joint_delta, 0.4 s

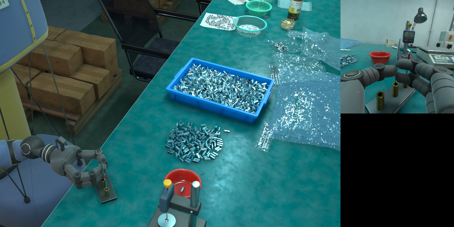R joints 31 64 -88 124 73 -29 123, 701 -367 77, 100 -4 0, -4 -100 1, 0, tips 0 -11 159, 15 8 160, -15 7 160. Torso joints 625. Camera 1170 -1036 978, -27 72 -64, 93 37 2

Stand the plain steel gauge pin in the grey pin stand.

R500500499500500500499504t500496500i500504500m500504500
